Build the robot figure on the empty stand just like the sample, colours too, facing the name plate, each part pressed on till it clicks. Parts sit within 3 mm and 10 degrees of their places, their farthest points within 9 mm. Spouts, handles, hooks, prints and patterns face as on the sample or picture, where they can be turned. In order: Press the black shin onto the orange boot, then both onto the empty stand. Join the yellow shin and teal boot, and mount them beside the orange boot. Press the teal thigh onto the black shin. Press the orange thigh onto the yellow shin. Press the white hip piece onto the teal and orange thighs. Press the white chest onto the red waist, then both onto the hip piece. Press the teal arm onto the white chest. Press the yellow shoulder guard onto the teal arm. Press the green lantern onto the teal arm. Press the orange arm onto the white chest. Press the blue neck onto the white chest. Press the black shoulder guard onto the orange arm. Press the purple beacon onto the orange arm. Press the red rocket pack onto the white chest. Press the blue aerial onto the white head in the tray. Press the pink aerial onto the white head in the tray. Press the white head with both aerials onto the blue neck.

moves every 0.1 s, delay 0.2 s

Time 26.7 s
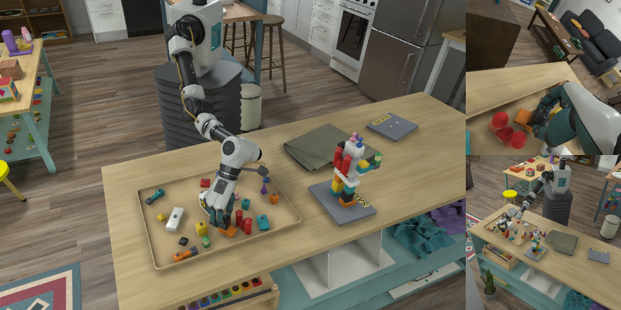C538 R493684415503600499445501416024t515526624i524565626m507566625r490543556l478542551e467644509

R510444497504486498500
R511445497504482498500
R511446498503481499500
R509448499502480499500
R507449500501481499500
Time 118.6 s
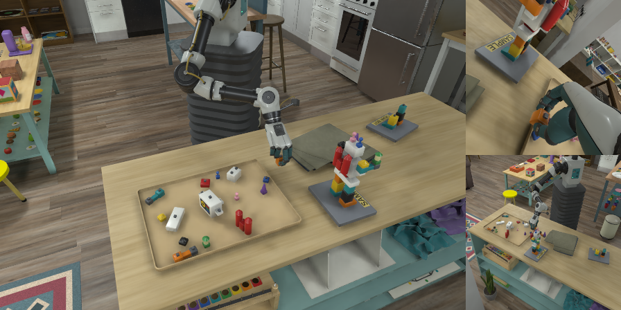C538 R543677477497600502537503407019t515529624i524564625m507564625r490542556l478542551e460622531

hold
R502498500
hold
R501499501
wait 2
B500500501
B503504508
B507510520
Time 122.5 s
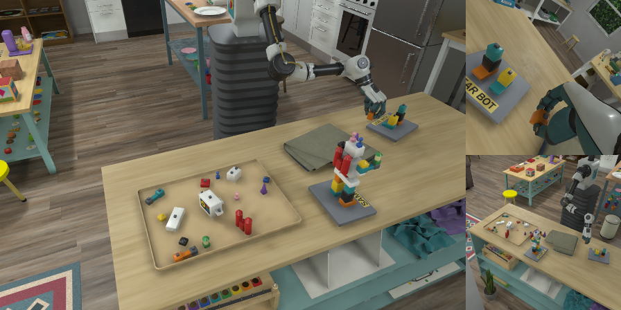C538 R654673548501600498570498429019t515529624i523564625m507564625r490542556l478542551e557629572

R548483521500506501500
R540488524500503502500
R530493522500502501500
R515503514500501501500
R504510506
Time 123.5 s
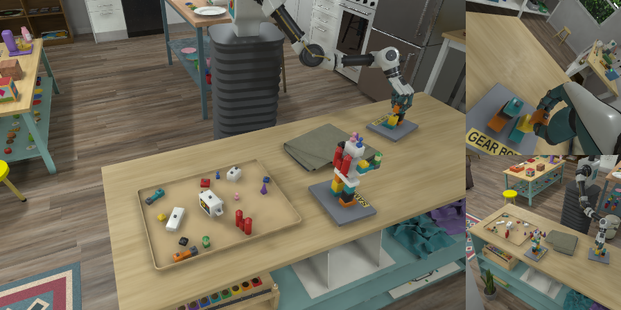C538 R680671557499600498561499421019t515529624i523564625m507564625r490542556l478542551e586627594

hold
hold
R498497501
hold
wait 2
R498501500t502528490i499487496m499486494
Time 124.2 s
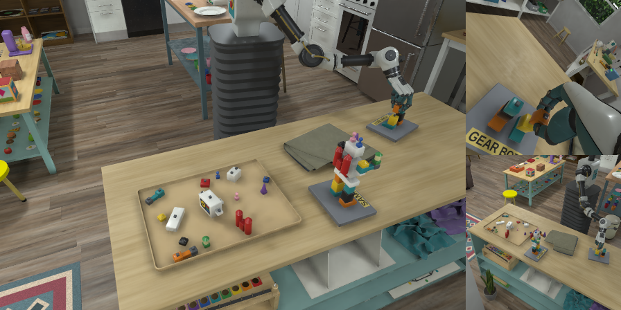C538 R680671557499600498561499421019t515529624i523564625m507564625r490542556l478542551e586627594

R498504500500500501500t502529489m499485494
R498506500m499485493
R499504501t503529489
R499504501m498484493
R499504501
R499504501
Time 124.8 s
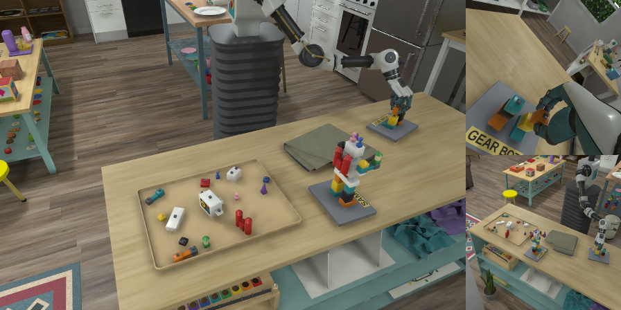C538 R680674557498600498561500421019t515529624i525563625m507564625r490542556l478542551e586627595

R498503501
R498503501
hold
hold
R498498500
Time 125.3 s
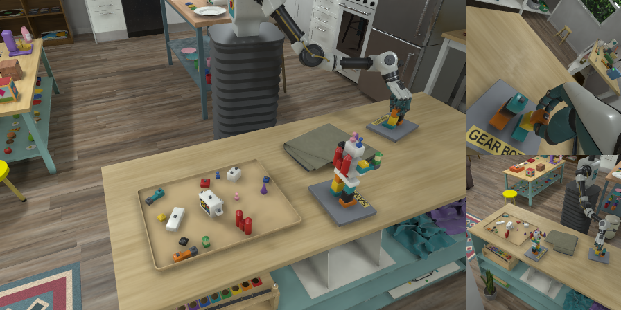C538 R680676557498600498561500421019t515529624i524563625m505563625r490542556l478542551e586627596

hold
hold
R498502501
R497506501
R496509502
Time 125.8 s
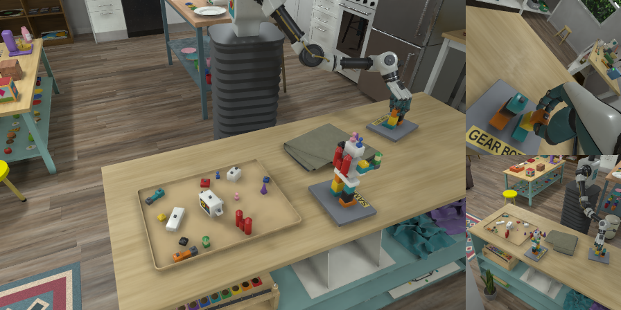C538 R680676557498600498561500421019t515529624i524563625m505563625r490542556l478542551e586627595

R496511502
R496513502
hold
R496513501t503529488i497486495m500486494
hold
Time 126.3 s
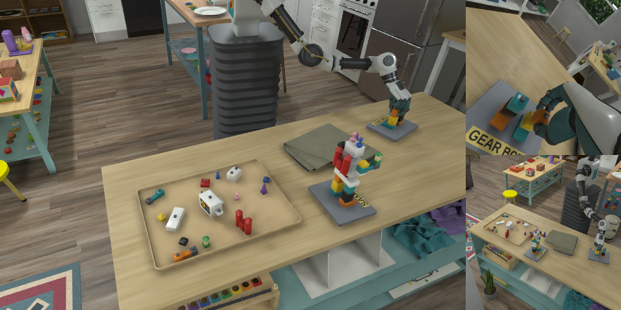C538 R680676557499600498561498421019t515529624i523563625m506563625r490542556l478542551e586627596

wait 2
R496508501
R497503501t503527490i498488496m500487495
R498500501t503526491m500488495
R498498501t503525491i499489496
R498497501t502524492i499489497
R498497501m499489496
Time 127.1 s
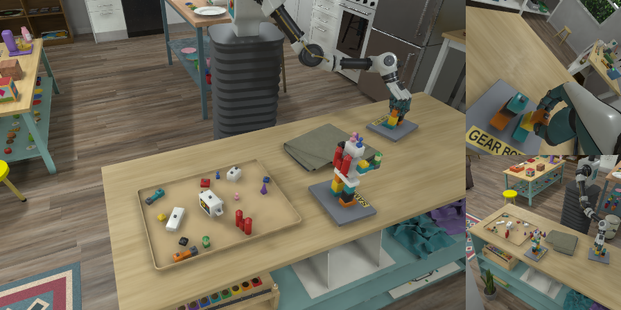C538 R680676557498600498561500421019t515529624i523563625m507563625r490542556l478542551e586627596

hold
Rt502524492i498490497
hold
Rt502523492
hold
R498497500
R499496500
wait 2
Rt501512497i499495499m500494498
Rt501500500i500499500m500499500
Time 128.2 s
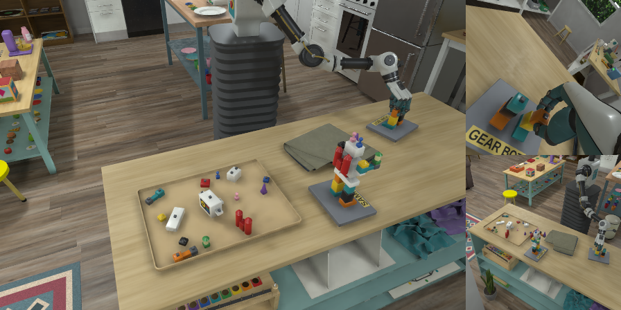C538 R680676557498600498561500421021t515528624i523564626m507564626r490542556l478542551e586627596

Rt500498500i500502500m500502500
R498496501t500496500i500504500m500504500
Rt500493500i500509500m500509500r500499502l500499501
Rt500493500i500507500m500508500r500497503l501498505
Rt500496500m500505500r500498506l500499503
Rr500499504l501498504
Rr500500503l501498503
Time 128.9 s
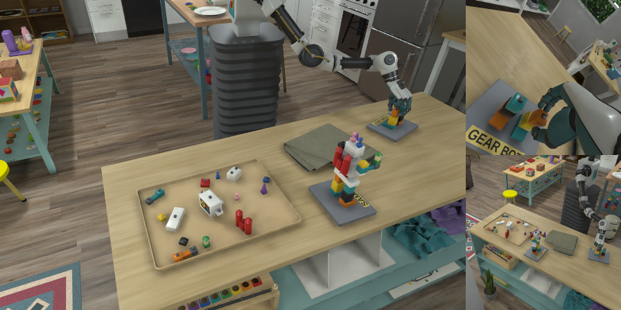C538 R679675557498600498561500421038t515520624i523573625m507573626r490540560l478540555e586627595

Rr500500502
Rr500500502l500500502
Rr500500502
R499494501r500500502l500500501
R499487501r500500502l500500502
R498477500
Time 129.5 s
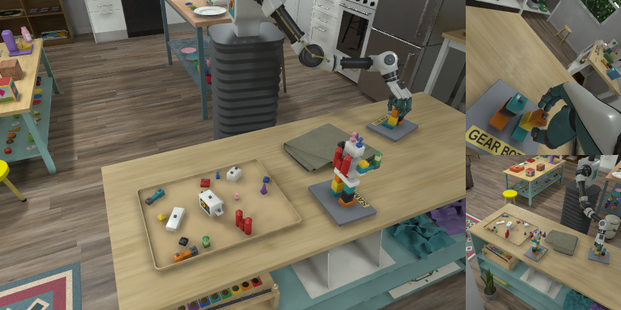C538 R679674557498600498561500421038t515520624i523573625m507573626r490540565l478539558e586627595

R496469499
R487474494500501499500
R472490485500503499500
R459506480499504498500
R453513481499503498500
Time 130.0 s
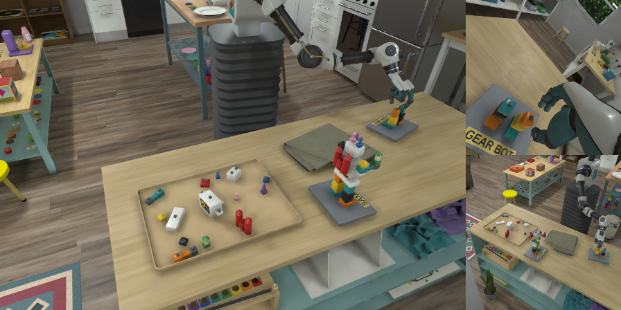C538 R675665554499600498560499420038t515520624i523573625m507573626r490540566l478539560e581628589

R452514487
R450514492
R453513498501499501500
R458511503502499502500
R465508506502498502500
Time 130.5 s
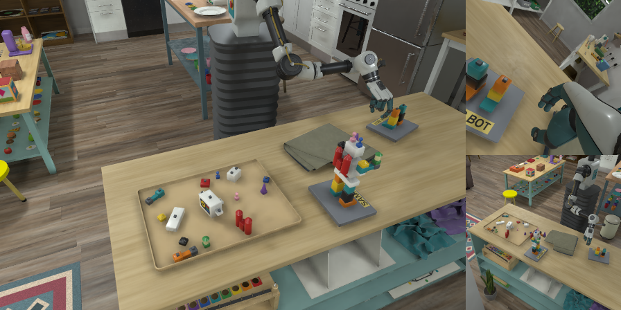C538 R649674548500600498558498419038t515520624i523573625m507573626r490540566l478539560e554630571

R471506507502498502500
R480504506
hold
R498500502
hold
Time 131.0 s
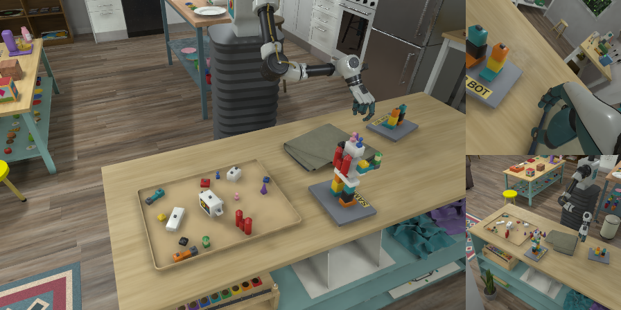C538 R638676550499600500560501420038t515520624i523573625m507573626r490540566l478539560e542626563

hold
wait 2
R501498500
R501499500
hold
hold
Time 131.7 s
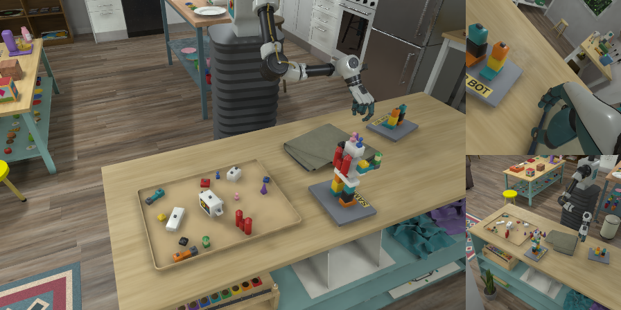C538 R638677550498600500560501420038t515520624i523573625m507573626r490540566l478539560e543626563

hold
B499499498
B497496492
R500498501 B493492484
B489488476
B485484468
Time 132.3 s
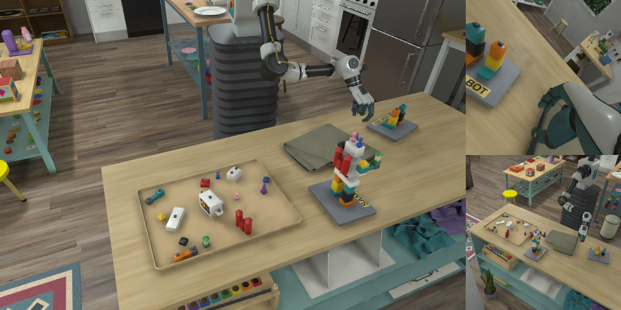C538 R636677547498600500559501419038t515520624i523573625m507573626r490540566l478539560e539626561

B482480461
B479477454
B476475449
B474473444
B473471441
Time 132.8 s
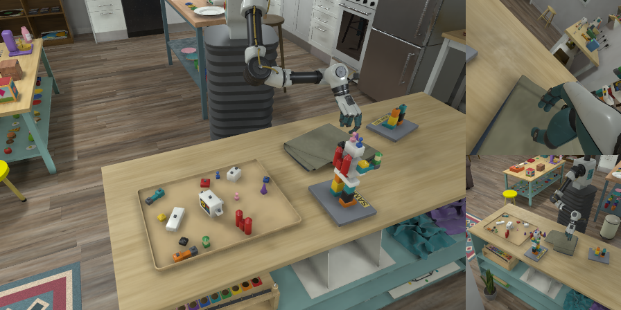C538 R611677521498600500547501411038t515520624i523573625m507573626r490540566l478539560e515626547

B472470440
B471470439
B471471439
B472471440
B473472443
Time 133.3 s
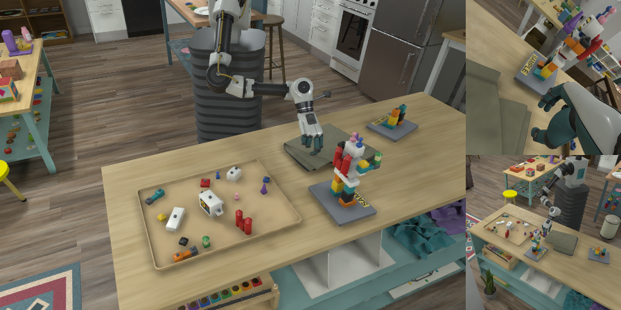C538 R563677487498600501525501403038t515520624i523573625m507573626r490540566l478539560e475626535

B475474446
B478476451
B481479458
B483482464
B487486472
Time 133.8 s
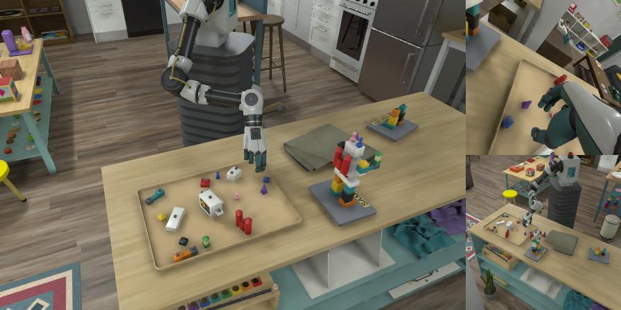C538 R514677467499600501505501400038t515520624i523573625m507573626r490540566l478539560e440626531

B491490480
B495494488
hold
hold
R502490500t500498500i500502500m500502500 B500500500
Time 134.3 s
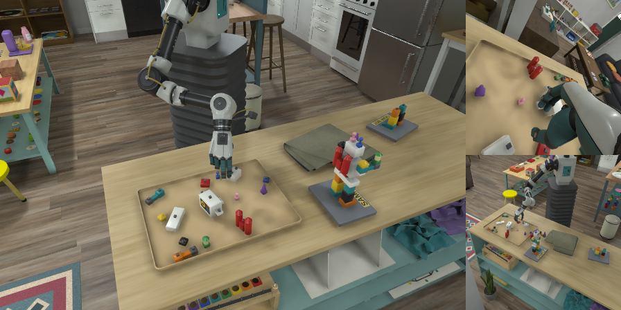C538 R494676462499600501497501400038t515520624i523573625m507573626r490540566l478539560e428626532

R499482499t500486500i500514500m500514500
R493478492500501500500t500475500i500526500m500526500
R487482485501501500500t500471499i500526500m500529500
R479495475502502501500m500520499
R472510467502504501500i500508498
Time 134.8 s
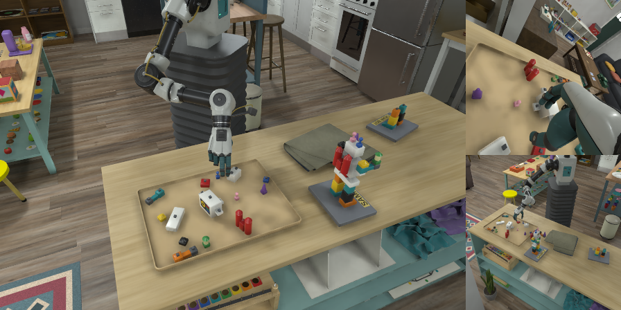C538 R492671460499600501496501400073t515503625i524592626m507591626r490540566l478539560e423617526

R466518463501505500500
R463518463500505500500
R460515464499505500500
R458513466499505500500
R457510468498505499500
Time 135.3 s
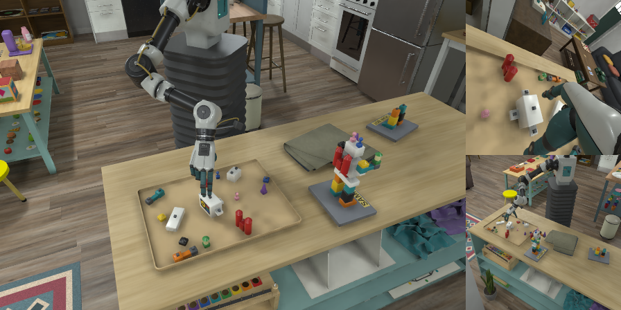C538 R476677443498600504489504401096t515488623i523601626m507606625r490540566l478539560e421610521

R457509470497505499500
R461511475497505499500
R469513482497504500500
R482515491
R494515498
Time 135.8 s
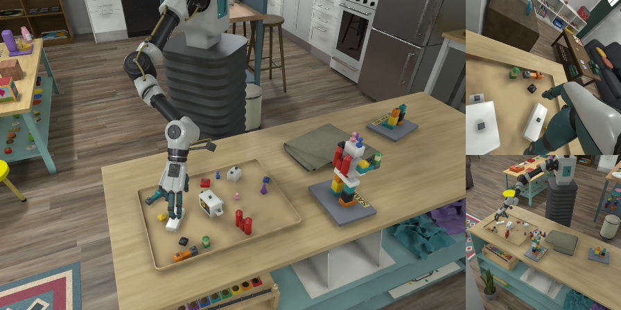C538 R455683427500600501481501402096t515488623i523600626m507606625r490540566l478539560e422610520

R501509501
hold
hold
R500498502
hold
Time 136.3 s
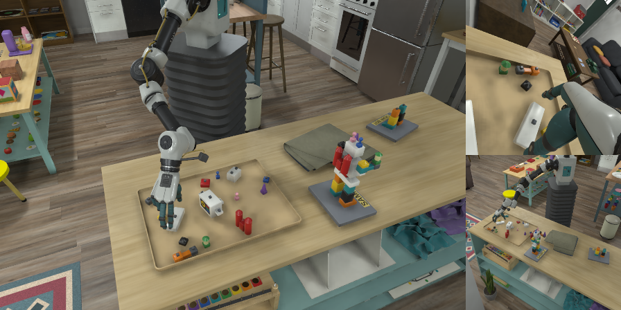C538 R452689425500600500480500402096t515488623i523600626m507606625r490540566l478539560e426614521

R501502503
R502509504
R502515505500501500500
R501517505
R501512503
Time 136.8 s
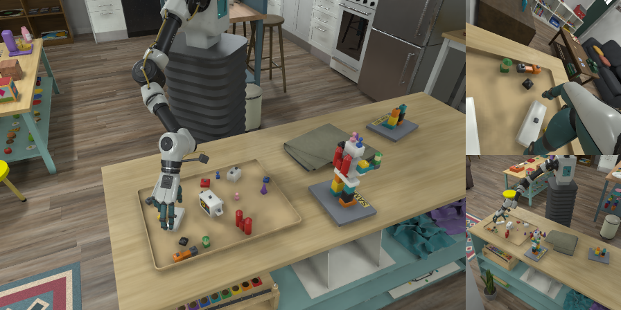C538 R452693426500600500479500402096t515488623i523600626m507606625r490540566l478539560e428617522

R501505502
hold
hold
hold
hold
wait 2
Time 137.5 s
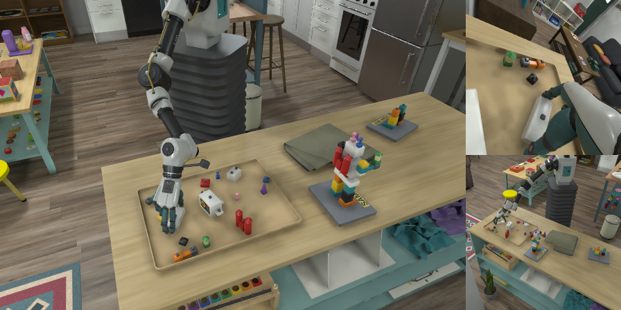C538 R453696427500600500479500402096t515488623i523600626m507606625r490540566l478539560e431620523

R500497502
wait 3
R500498501500499500500t500509501i500499499m500495500
hold
R500499502500499499500t500508501m500495500
Rt500501500i501506498m500495500
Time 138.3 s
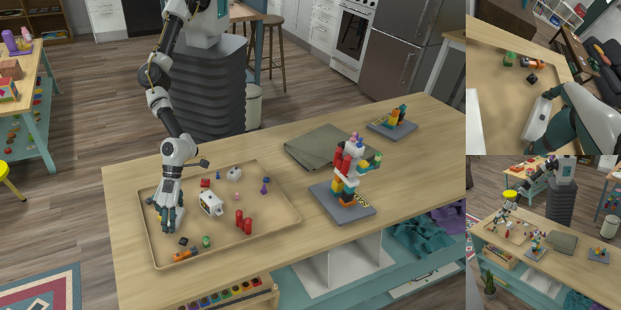C538 R452696427500600500480500402091t515494624i523598627m507602625r490540566l478539560e430619523

R501498502m500495500
Rm500495500
Rm500495500
Rm500495500
Rt500508501i500502499m500498500
Rt500518502i500498501m500495500r500501498l501501498
